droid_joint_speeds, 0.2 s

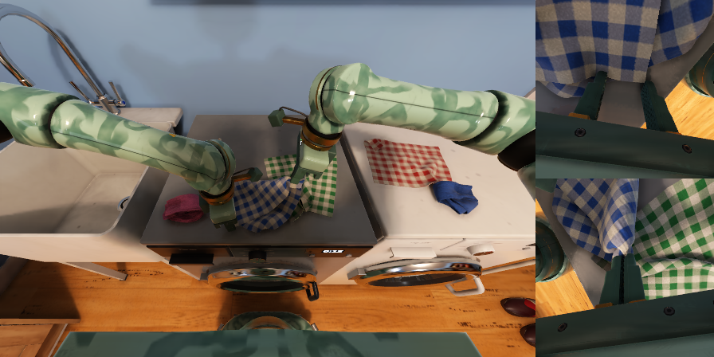R joints 97 33 -83 115 121 -101 30, 439 -67 961, 3 20 -98, 99 -13 0, 2. L joints 110 29 -115 124 108 -80 42, 378 100 865, 0 -1 -100, -96 -27 0, 42. Torso joints 269. Base. Head 0 52. Camera 170 0 1298, 62 0 -78, 0 -100 0

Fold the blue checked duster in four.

[-0.17, 0.01, -0.04, 0.02, -0.22, 0.09, -0.04, 0.99, 0.19, 0.03, 0.07, 0.07, 0.24, -0.07, 0.00, 0.62, 0.000, 0.000, 0.000, 0.00, 0.00, 0.00]
